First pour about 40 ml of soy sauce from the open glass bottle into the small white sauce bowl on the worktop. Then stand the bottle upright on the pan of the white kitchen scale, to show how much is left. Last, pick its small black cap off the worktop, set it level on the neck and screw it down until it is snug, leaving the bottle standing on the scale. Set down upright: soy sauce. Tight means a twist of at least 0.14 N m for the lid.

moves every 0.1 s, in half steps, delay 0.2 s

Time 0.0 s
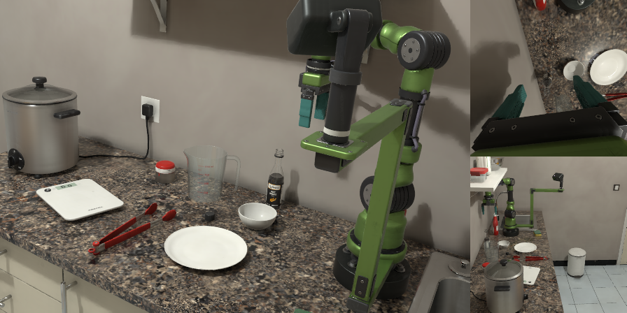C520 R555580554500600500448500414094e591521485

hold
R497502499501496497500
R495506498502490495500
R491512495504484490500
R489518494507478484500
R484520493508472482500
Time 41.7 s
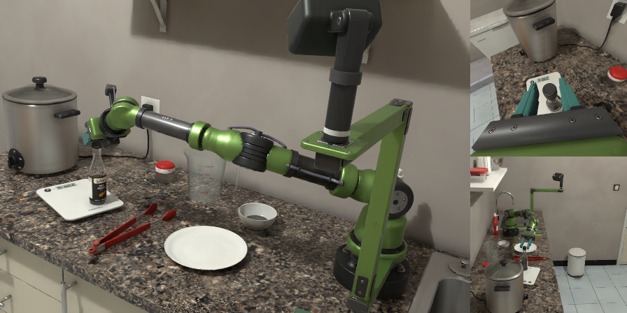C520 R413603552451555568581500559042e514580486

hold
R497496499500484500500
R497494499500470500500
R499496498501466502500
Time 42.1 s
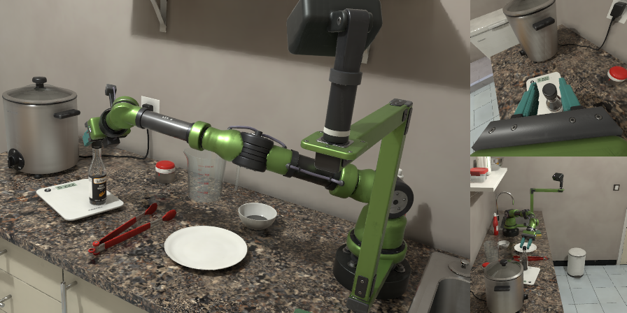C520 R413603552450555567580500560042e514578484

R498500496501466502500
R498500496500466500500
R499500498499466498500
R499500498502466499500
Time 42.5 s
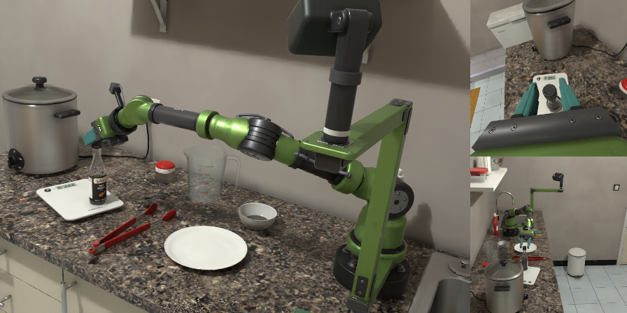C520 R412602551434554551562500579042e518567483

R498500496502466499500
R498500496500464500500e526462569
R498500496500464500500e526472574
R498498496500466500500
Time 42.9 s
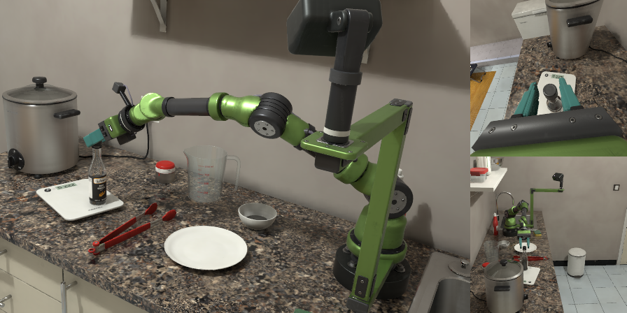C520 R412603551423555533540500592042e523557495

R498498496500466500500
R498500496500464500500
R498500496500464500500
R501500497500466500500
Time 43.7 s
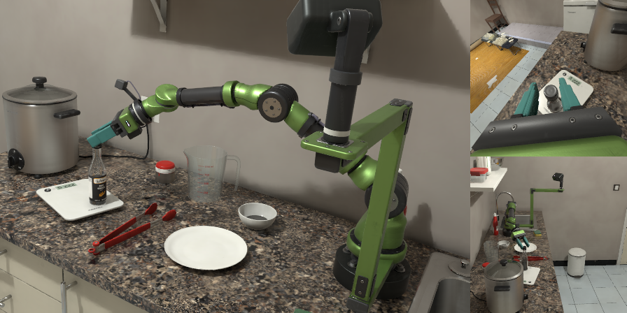C520 R412602549417555490487500599042e527563518

R500502500
hold
R500500500500500500465
R500500500
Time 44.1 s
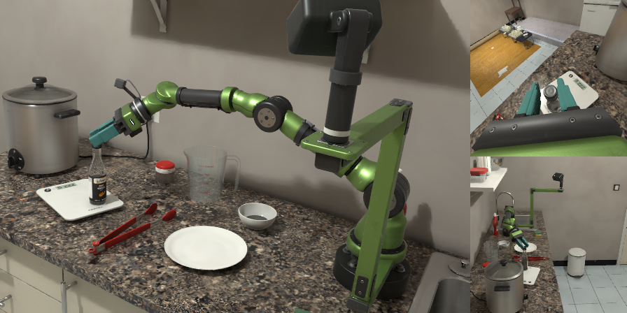C520 R412602549419555480476500597035e526568522

hold
hold
R500502500
R500508500499500498500
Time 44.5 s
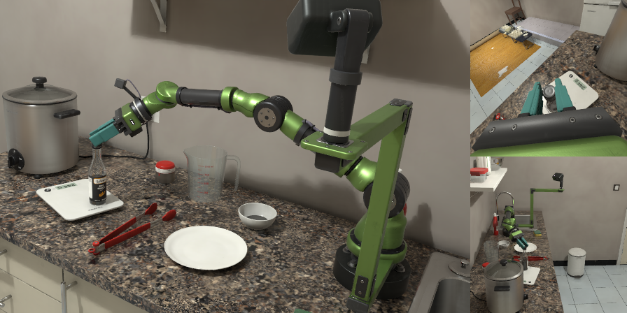C520 R412602549419555480475500597027e526568522

R500516500498502496500
R500518500500514496500
R500518500500528496500
R501518502501532497500
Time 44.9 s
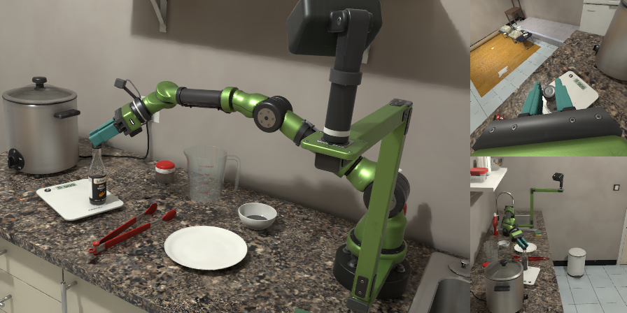C520 R412602549418555481478500597027e526566520

R503518501500534496500
R503520501498534496500
R503520503498534496500
R503520503498534496500
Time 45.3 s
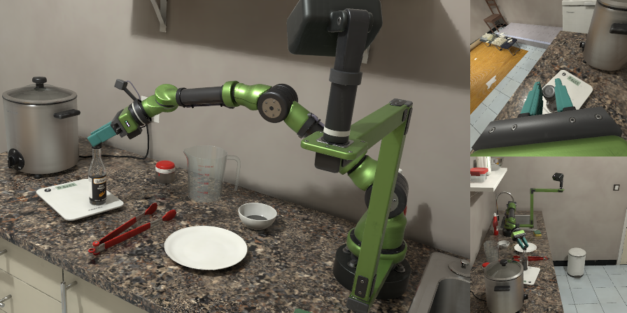C520 R412602550416555502502500600027e527557511

R503520501500534496500
R503520501500534496500
R503520503498532494500
R503520503498532494500
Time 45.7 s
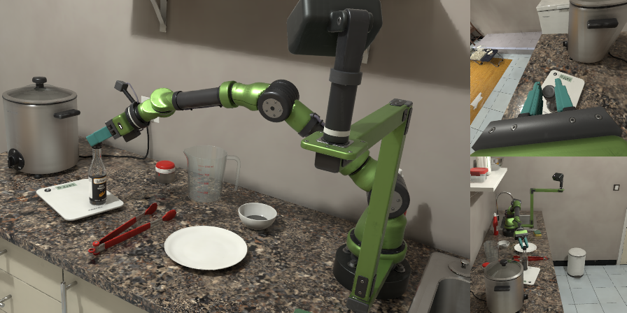C520 R412602550419554523527500596027e525556499

R503520501498534496500
R504524500500534494500
R504526500498534494500
R504530498498530494500
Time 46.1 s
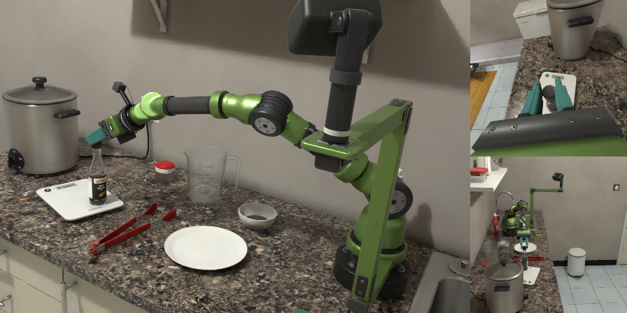C520 R412602551427554542550501587027e520563487

R504534498497526493500
R504534498497526493500
R504534500495528493500
R504534500496528495500
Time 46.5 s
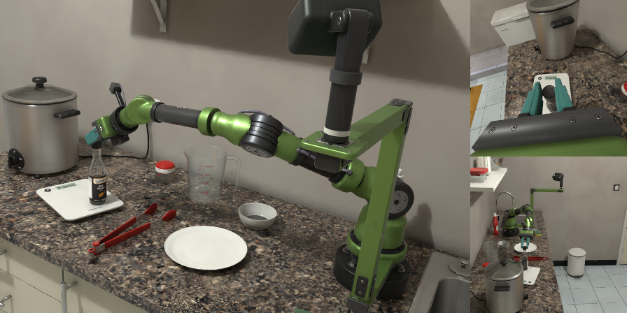C520 R412602552438555556567500574027e516573482

R504534500496526495500
R503534501496518495500
hold
R503534501496502495500
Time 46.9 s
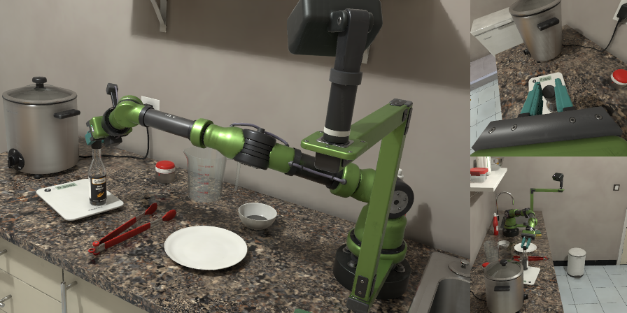C520 R413602552449555567580500561027e514579485

hold
hold
R500528500
R500522500498500496500
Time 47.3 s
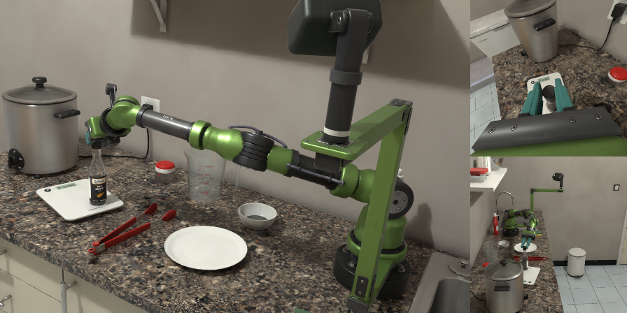C520 R413602552450555567580500560027e514579485

R503514501499500498500
R501508502499500498525
R501508502499500498500
hold
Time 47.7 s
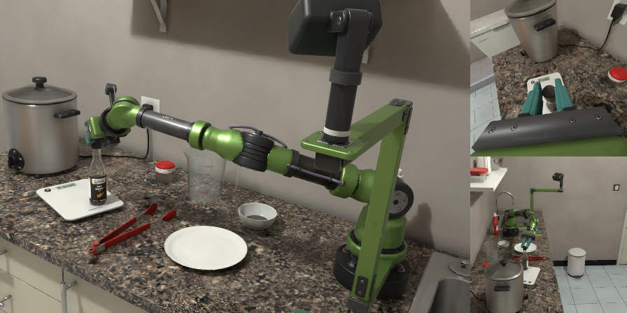C520 R413602552450555567580500560027e514579485

hold
hold
hold
R501496497500500500528
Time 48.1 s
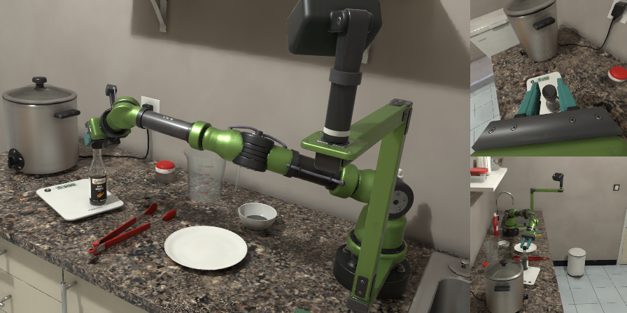C520 R413603552450555567580500560049e514580485

R509490490
R519480479
R536468466501500502500
R552460459
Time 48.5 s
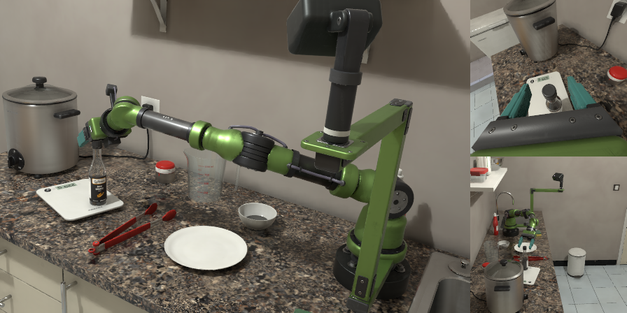C520 R414602550450555567580500560080e515577480

R561456458
R560458462e546446438
R549466471e538458456
R533478480e527474472
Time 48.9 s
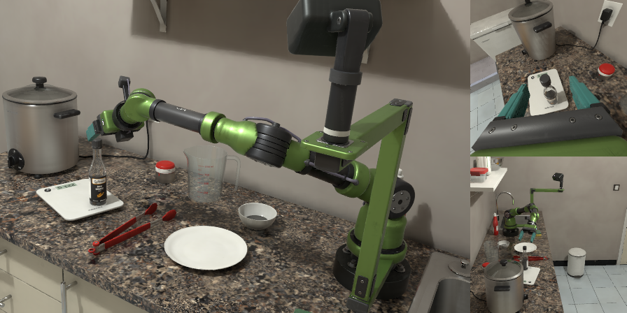C520 R426593541450554567580501560080e524565463

R517488489
hold
hold
hold
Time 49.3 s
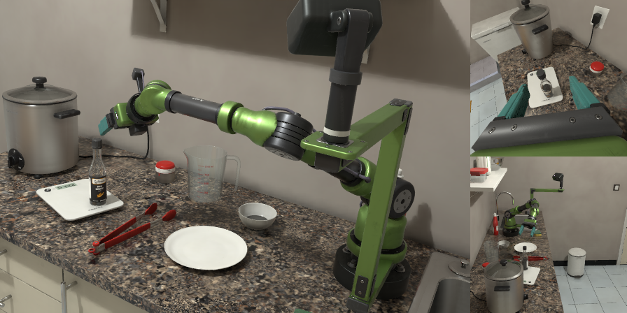C520 R432589538450554567580500560080e528561459

hold
hold
hold
hold
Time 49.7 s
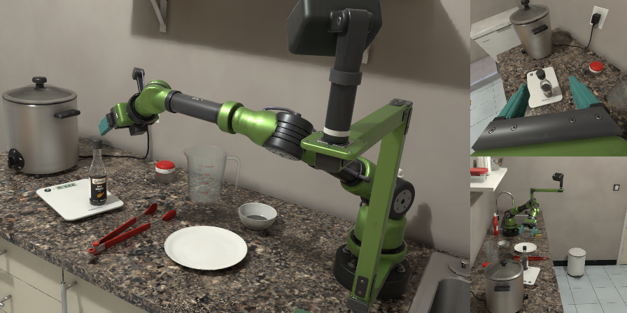C520 R432589538450555567580500560080e527561459

hold
hold
hold
hold
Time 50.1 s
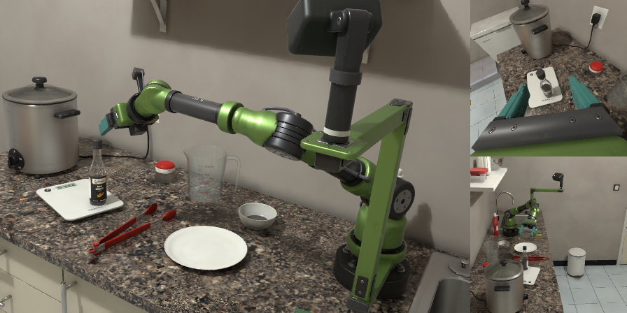C520 R432589538450555567580500560080e527561459

hold
hold
hold
hold
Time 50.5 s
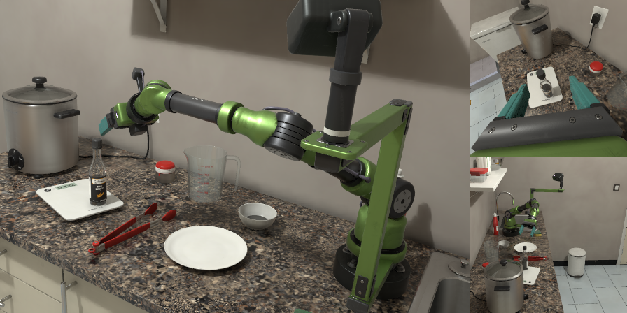C520 R432589538450555567580500560080e527561459

hold
hold
hold
hold
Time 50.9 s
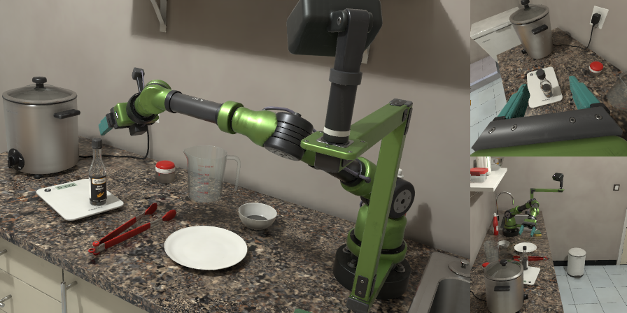C520 R432589538450555567580500560080e527561459

done
